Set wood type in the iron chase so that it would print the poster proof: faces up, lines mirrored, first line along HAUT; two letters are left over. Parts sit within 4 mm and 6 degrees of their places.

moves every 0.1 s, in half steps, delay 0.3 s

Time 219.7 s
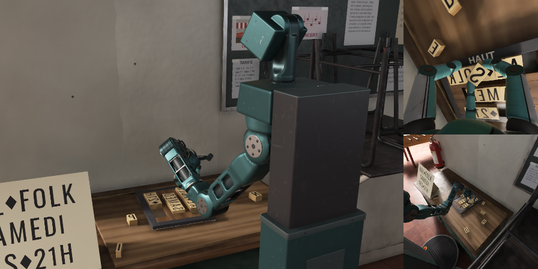C517 R488672652519594529460535415050t500471651i530517652m470518652e507656576

R413500448501438496500
R431502461503452497500
R451506472503466497500
R473508485500480500500
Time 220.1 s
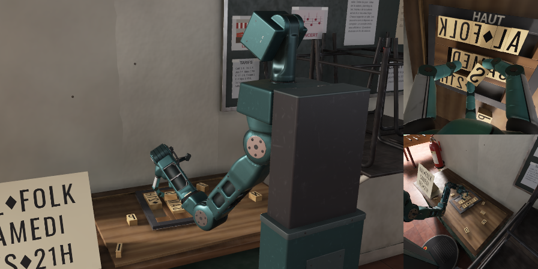C517 R467672639507593535509535407050t500471651i530517652m470518652e506660567

R491510495
R500506500500498500500
R500502500
hold
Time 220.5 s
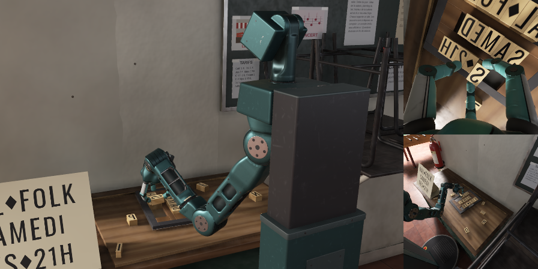C517 R455673633499593538535536413050t500471651i530517652m470518652e506662563

hold
hold
hold
hold
hold
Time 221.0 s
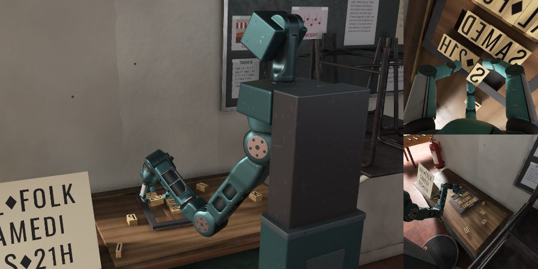C517 R455674633499593538535536414050t500471651i530517652m470518652e506662562

hold
R503510500
R504520498497500500500
R503524500
R500520500
R498514499
R497506500
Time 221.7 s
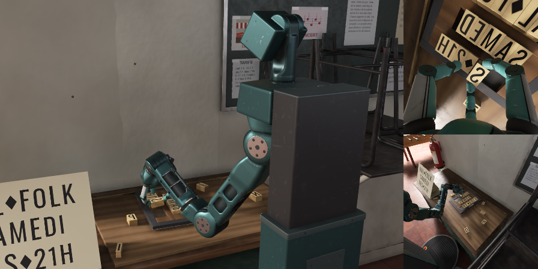C517 R455676632499593537535535413050t500471651i530517652m470518652e507663562

R499502502499500504500
R502502501497500510500
R503504503496500515500
R505506504494500516500
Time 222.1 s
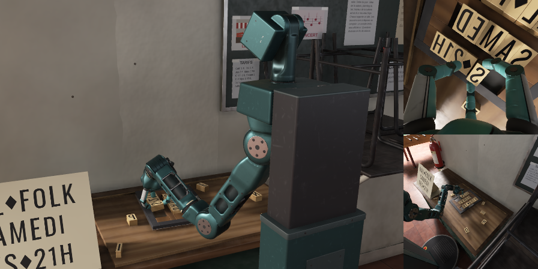C517 R455679632499593537535535413050t500471651i530517652m470518652e508664561

R505508504497500510500
R502510504499500504500
R499508504
R499502504
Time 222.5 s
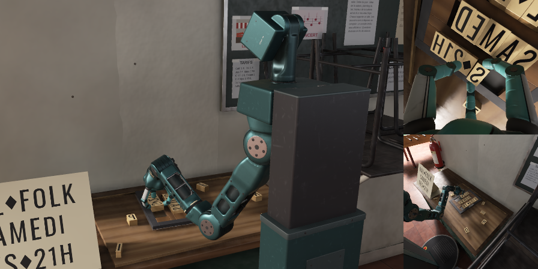C517 R455680633490594534532535412050t500471651i530518652m470517652e511665561

Rt500498500i496498499m503498499
Rt500494501i499500500m499500500
Rt500492501i502501500m498501500
Rt500493501i503502500m497502500
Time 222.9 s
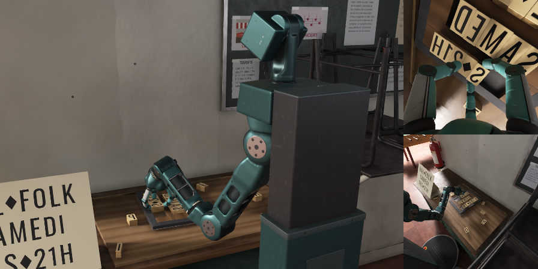C517 R455681634488594533531535412050t500471651i530518652m470517652e511665561

hold
hold
Ri502501501m498501501
Ri502501501
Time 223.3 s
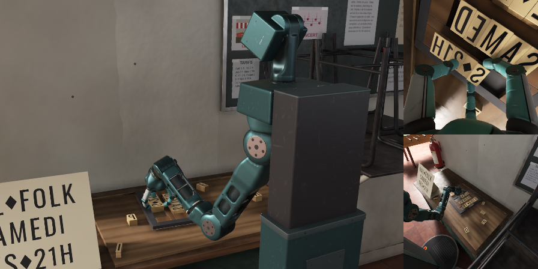C517 R455681634488594533531535412056t500464652i532518652m468518652e511665562

Rm498501501
Ri503501501
R500500500m497501501
R500490500
R502478501500502500500
R505472509500506500500i500500499m500500499
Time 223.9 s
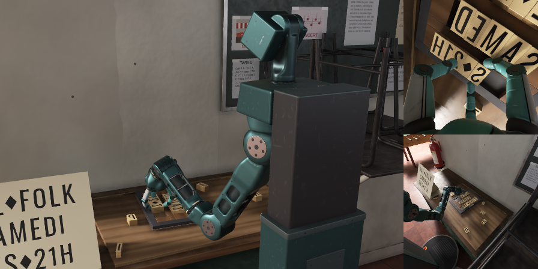C517 R455681634488594533531535412059t500462652i532519652m468519652e511665562

R513476522498512499500t500497500i501501499m499501499
R527486543495524496500t500495500i503502500m497502500
R540496562493538496500i503502500m497502500
R551500579494546495500
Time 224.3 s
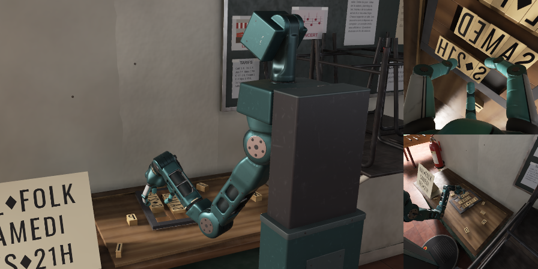C517 R456676635489594533529535411062t500462652i534520653m466520653e510664563

R559498588495552496500
R565498588497552495500
R568498588499550494500
R570498585501548496500
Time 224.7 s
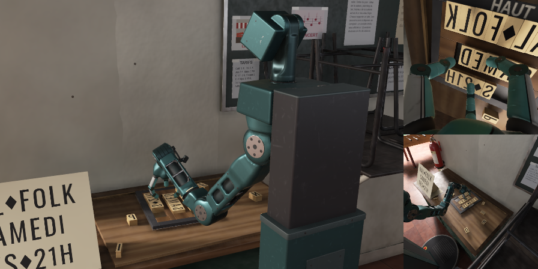C517 R464676647500595531507531405069t500457652i537521653m463521653e506658572

R573498581504546498500
R575498578506544499500
R577500577508540499500
R571500567510532501500
